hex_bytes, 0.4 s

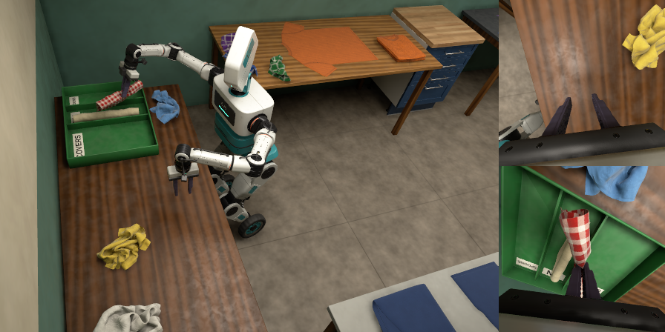R -511 1417 1703, -27 94 -20, 61 0 -79, 5. L -124 1453 1102, 0 100 0, -95 0 -31, 50. Base. Camera 1606, 9 74 66, 99 -12 0

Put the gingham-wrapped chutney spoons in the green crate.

7CB51482B87C7FD96EFFF8008008008008008009B7800800800
